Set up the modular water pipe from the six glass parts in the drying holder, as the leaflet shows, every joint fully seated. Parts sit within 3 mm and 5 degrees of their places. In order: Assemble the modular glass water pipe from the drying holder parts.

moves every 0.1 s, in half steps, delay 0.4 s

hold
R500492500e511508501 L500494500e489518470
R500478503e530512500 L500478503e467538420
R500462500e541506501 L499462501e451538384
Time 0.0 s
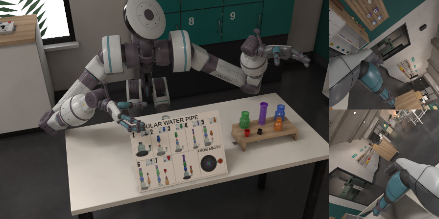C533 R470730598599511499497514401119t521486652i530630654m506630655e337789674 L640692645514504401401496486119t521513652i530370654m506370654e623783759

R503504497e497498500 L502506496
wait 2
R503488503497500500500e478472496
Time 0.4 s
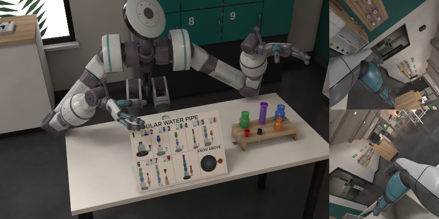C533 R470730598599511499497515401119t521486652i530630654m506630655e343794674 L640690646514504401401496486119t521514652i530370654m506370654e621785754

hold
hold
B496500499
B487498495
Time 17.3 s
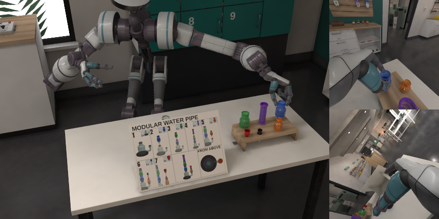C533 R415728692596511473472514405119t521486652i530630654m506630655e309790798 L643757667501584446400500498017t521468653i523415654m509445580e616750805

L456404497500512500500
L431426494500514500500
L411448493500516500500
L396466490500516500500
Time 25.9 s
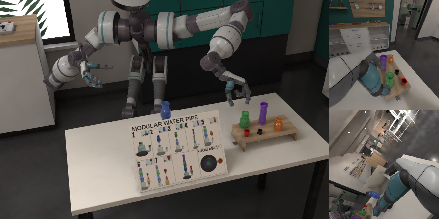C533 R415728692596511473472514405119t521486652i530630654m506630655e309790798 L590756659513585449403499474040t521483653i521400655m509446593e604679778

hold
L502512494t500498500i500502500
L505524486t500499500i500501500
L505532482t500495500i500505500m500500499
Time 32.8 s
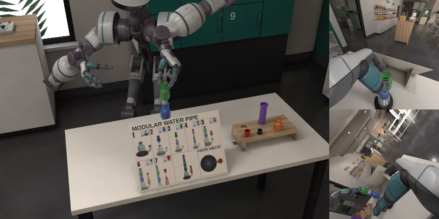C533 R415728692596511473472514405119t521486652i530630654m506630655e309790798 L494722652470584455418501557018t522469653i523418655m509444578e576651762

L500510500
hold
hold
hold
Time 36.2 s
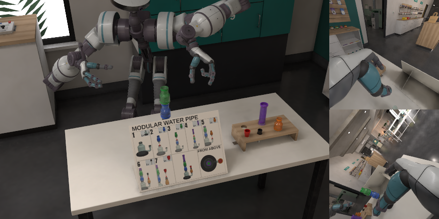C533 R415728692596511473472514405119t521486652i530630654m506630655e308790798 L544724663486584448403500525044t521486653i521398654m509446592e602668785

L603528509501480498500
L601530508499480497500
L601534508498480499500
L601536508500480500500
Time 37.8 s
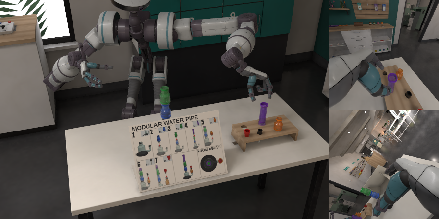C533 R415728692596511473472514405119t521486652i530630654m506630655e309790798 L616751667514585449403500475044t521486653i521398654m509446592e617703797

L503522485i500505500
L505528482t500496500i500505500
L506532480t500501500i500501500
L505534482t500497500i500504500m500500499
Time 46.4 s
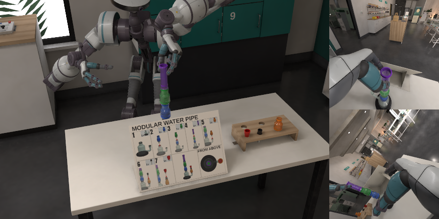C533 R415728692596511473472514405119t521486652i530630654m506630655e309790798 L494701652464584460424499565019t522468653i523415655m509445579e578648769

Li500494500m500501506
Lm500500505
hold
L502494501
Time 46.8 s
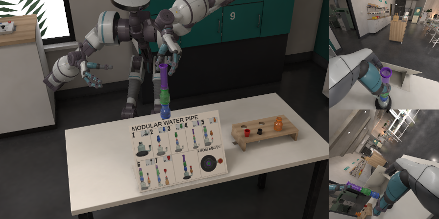C533 R415728692596511473472514405119t521486652i530630654m506630655e309790798 L494701652464584460424499565039t522482654i521401655m509445588e578648769

L507480507
L513466516
L519456522500498500500
L533462520501494498500
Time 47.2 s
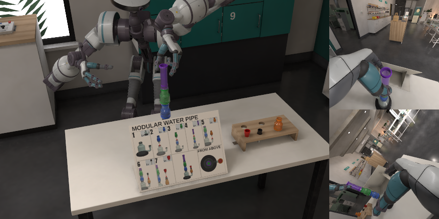C533 R415728692596511473472514405119t521486652i530630654m506630655e309790798 L494701652464584460424499565044t522486653i522398655m509445593e578648769

L559480513501488498500
L584502508500482500500
L600518505500480500500e548538525
L604528503500482500500
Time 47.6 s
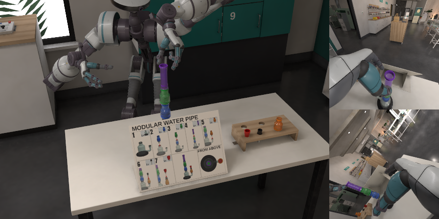C533 R415728692596511473472514405119t521486652i530630654m506630655e309790798 L499693656465584459423499564044t522486653i522398655m509445593e581647775

L603534502500482500500
L603536502498482499500
L601538501499484497500
L601540501501484498500
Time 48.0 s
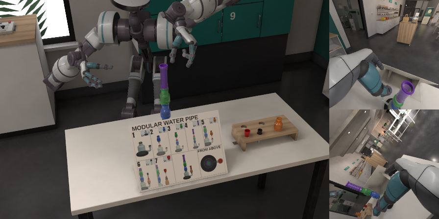C533 R415728692596511473472514405119t521486652i530630654m506630655e309790798 L519696658471584455415499553044t522486653i522398655m509445593e591654781

L599542500500484500500
L599542500498484499500
L599544500499484497500
L599546497501484498500
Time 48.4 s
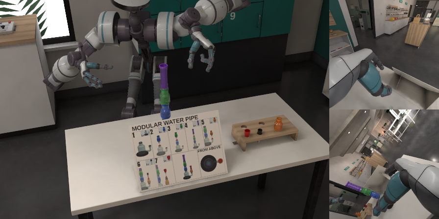C533 R415728692596511473472514405119t521486652i530630654m506630655e308790798 L542704658477584451409499542044t522486653i522398655m509445593e601665787

L597546496500484500500
L597548496498484499500
L598548499498484499500
L596550497498484499500
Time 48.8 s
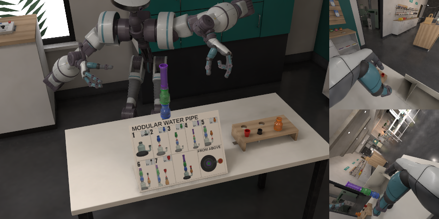C533 R415728692596511473472514405119t521486652i530630654m506630655e309790798 L563713658482584449405499532044t522486653i522398655m509445593e608678792

L594552496499484497500
L594552494499484497500
L594552494498484499500
L594556494500484500500
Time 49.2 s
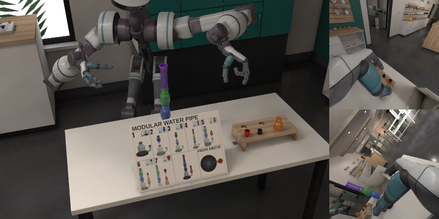C533 R415728692596511473472514405119t521486652i530630654m506630655e309790798 L585723657488584447402499521044t522486653i522398655m509445593e614691795

L592558492500484500500
L589560493498484499500
L586562491498484499500
L583566489498484499500
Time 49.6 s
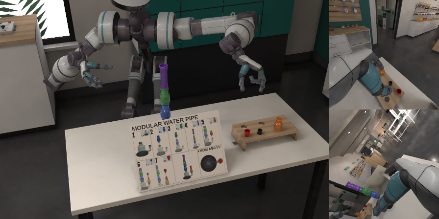C533 R415728692596511473472514405119t521486652i530630654m506630655e309790798 L606735656494584446401499510044t522486653i522398655m509445593e617702798

L575568486499484497500
L562566484499484497500
L540556484498488499500
L520540489498492499500
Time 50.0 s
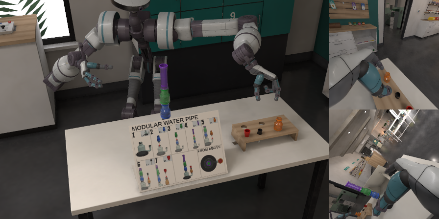C533 R415728692596511473472514405119t521486652i530630654m506630655e309790798 L625749654500584445400499499044t522486653i522398655m509445593e618706797

L506520495
hold
hold
hold
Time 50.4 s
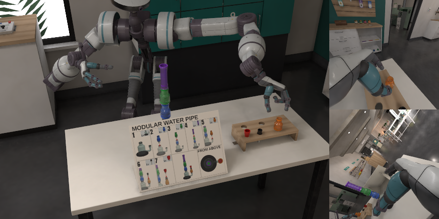C533 R415728692596511473472514405119t521486652i530630654m506630655e309790798 L635761651505583445401500490044t522486653i522398655m509445593e615702792

L500510490t500496500i500503500
L501522484t500493500i500506500
L500528478t500490500i500509500
L502530479t499500500i500501500
L500524483t500496499i500504499m500500499
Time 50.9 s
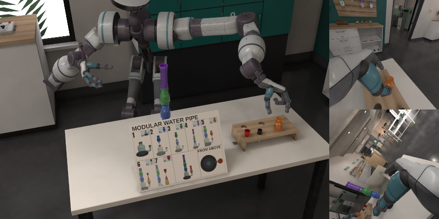C533 R415728692596511473472514405119t521486652i530630654m506630655e309790798 L635762651506583445401500489044t522486653i522398655m509445593e615700790

L501518488t500501500i500502500m500501500
L500510493t500496500i500505500
Lt500496500i500504500m500500501
Lt500499500i500501500
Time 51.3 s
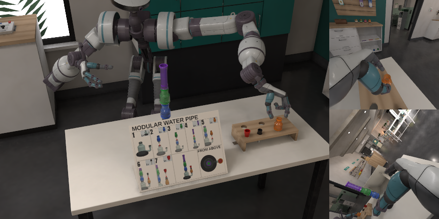C533 R415728692596511473472514405119t521486652i530630654m506630655e309790798 L635768646506583445401500489034t521480654i522404655m509445593e612697784

Lt500495499i500505499m500500499
Lt500499500i500501500m499500500
Lt500496500i501504500
Lt500494501i501506501m500500501
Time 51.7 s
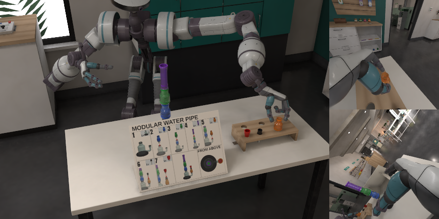C533 R415728692596511473472514405119t521486652i530630654m506630655e309790798 L635770645506583445401500489028t521476653i522409655m509446593e611696783

Lt500491500i501510500
Lt500489500i501511500
Lt499489500i500506500
Lt500497500i501504500
Lt500500499i500504499m500500499
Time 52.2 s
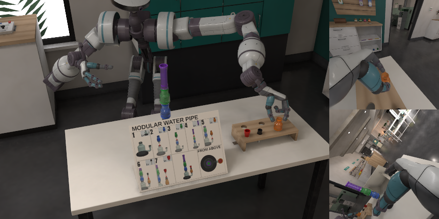C533 R415728692596511473472514405119t521486652i530630654m506630655e309790798 L635770645506583445401500489020t522471653i523414655m508446593e611696783

Lt501497498i501508498m500500497
Lt501491497i501511497m500501496
Li501509497m500500496
Lt501489497i502510497m500500496
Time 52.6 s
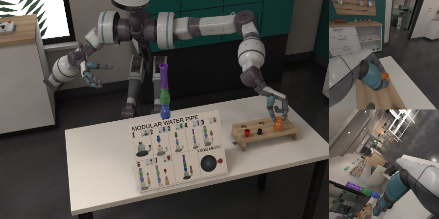C533 R415728692596511473472514405119t521486652i530630654m506630655e309790798 L635770645506583445401500489010t521463654i523420655m509446593e611696783

Lm500500496
Lm500500496
Lt501490498m500500496
L500496500
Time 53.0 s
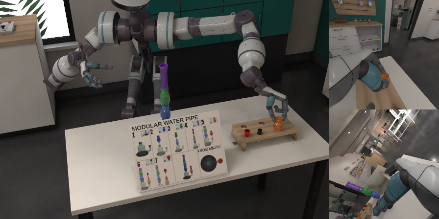C533 R415728692596511473472514405119t521486652i530630654m506630655e309790798 L635770645506583445401500489009t521464653i523423654m509446589e611696783

L502482501m500500496
L499466502
L492454502500502500500
L477448501500506500500m500499498
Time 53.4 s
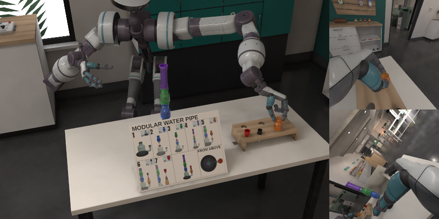C533 R415728692596511473472514405119t521486652i530630654m506630655e309790798 L635770645506583445401500489009t521464653i524423655m509446584e611696783

L448452506500512500500
L421460509500518500500
L404470510500518500500
L400478509500516500500
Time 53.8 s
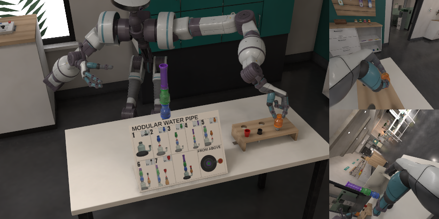C533 R415728692596511473472514405119t521486652i530630654m506630655e309790798 L634762645505583445400500491009t521464653i524423655m509446580e612696786

L398482508500516500500
L397486510502518501500
L396488511501518503500
L396490511501516503500
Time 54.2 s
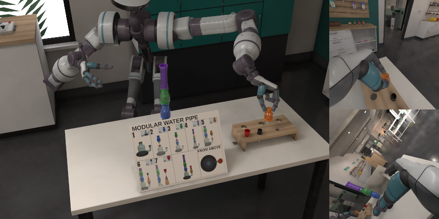C533 R415728692596511473472514405119t521486652i530630654m506630655e309790798 L616754647499583444400501502010t521464653i524423655m509445579e614696790

L395492509502516501500
L395494509500516500500
L395494509500516500500
L397496510502516501500
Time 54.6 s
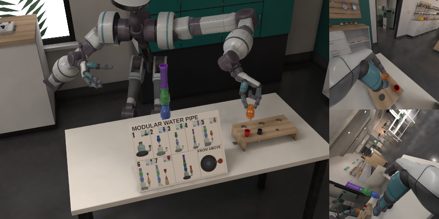C533 R415728692596511473472514405119t521486652i530630654m506630655e309790798 L594751649492583445401500514010t521464653i524423655m509445579e613693789

L397498510501516503500
L397498510501516503500t502489498m500499499
L396502511502516501500
L396502511500516500500
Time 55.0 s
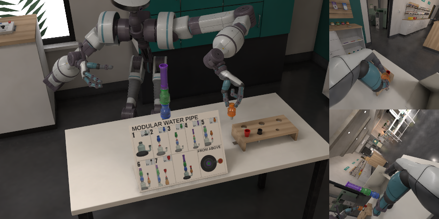C533 R415728692596511473472514405119t521486652i530630654m506630655e309790798 L574750651487583446403501524010t521464653i524423655m509445579e610688786

L397504510500518500500
L398506508501518503500
L404514510501518503500
L414516509500518500500
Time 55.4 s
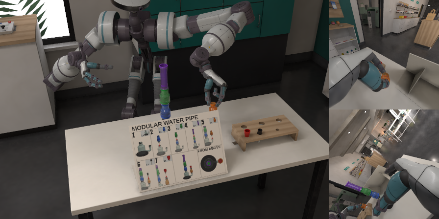C533 R415728692596511473472514405119t521486652i530630654m506630655e309790798 L548750653480583448407501536010t522464653i524423655m509444578e603678777

L438520506500514500500
L462520503502512501500
L484514502
hold
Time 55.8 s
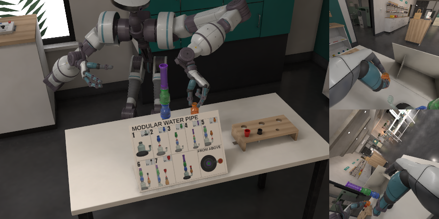C533 R415728692596511473472514405119t521486652i530630654m506630655e309790798 L526752656474583451412501548010t522464653i524423655m509444578e595672768

hold
hold
L501502498501500503500
L501504498
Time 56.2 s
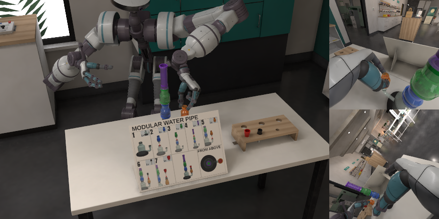C533 R415728692596511473472514405119t521486652i530630654m506630655e309790798 L519756656471584454416500554010t522464653i524423655m509444578e593672765

L501506498502500504500
L501506498
L500508500
L500512500
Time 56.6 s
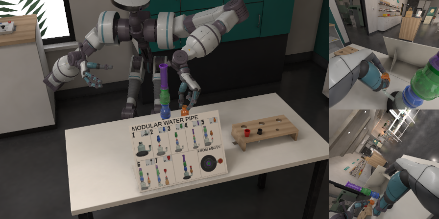C533 R415728692596511473472514405119t521486652i530630654m506630655e309790798 L519756656470583454416499554010t522464653i524423655m509444578e594672766

L500512500
L500514500
L500516500
L500520500
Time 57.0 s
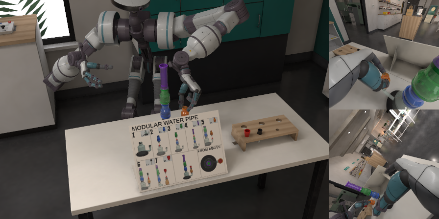C533 R415728692596511473472514405119t521486652i530630654m506630655e309790798 L519757656468583455416497554010t522464653i524423655m509444578e594673766

L500518500
L500516500
hold
hold
